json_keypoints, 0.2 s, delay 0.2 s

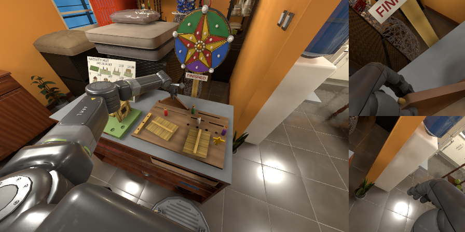R 383 -397 461, 0 0 -100, 98 -17 0, 96, tips 15 -12 123, 21 106 124, 4 106 125, -13 107 122, -28 104 102. L 691 260 97, 3 0 -100, -100 2 -3, 11, tips 15 -33 125, 24 -59 126, 6 -59 125, -10 -40 63, -21 -39 57. Base. Head 20 46. Camera 75 27 607, 64 24 -73, 34 -94 -1
{"right": {"points": [382.6, -397.5, 580.7, 325.7, -387.4, 460.6, 439.9, -407.6, 460.8], "thumb": [14.9, -12.0, 123.1], "index": [21.1, 105.6, 124.2], "middle": [3.9, 106.3, 125.3], "ring": [-12.5, 106.7, 121.6], "little": [-28.2, 104.4, 102.2]}, "left": {"points": [687.4, 259.7, 216.9, 675.2, 260.1, 96.5, 706.2, 259.3, 97.4], "thumb": [15.2, -33.0, 124.5], "index": [24.1, -58.6, 126.5], "middle": [6.3, -59.4, 125.3], "ring": [-9.5, -39.9, 63.3], "little": [-20.9, -38.9, 57.4]}, "base": [0.0, 0.0, 0.000], "head": [0.349, 0.804]}

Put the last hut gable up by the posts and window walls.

{"right": {"points": [382.9, -397.5, 580.6, 326.1, -387.4, 460.4, 440.3, -407.6, 460.7]}, "left": {"points": [684.3, 259.6, 240.3, 677.6, 259.9, 120.1, 697.6, 259.4, 120.6], "thumb": [17.2, -53.3, 117.6], "index": [22.0, -46.6, 122.0], "middle": [6.0, -51.5, 121.2], "ring": [-9.4, -39.8, 58.7], "little": [-19.9, -38.9, 54.4]}, "head": [0.348, 0.803]}
